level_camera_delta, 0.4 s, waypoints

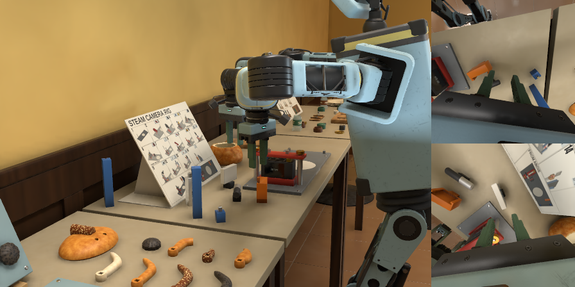R 60 368 1652, 0 100 -1, -69 1 72, 37. L 117 376 1398, 1 100 1, -71 2 -71, 37. Base. Camera 1376, 0 22 97, 100 2 0

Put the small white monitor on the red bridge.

R478539474500481501500 L485502481499497501500 B500500500
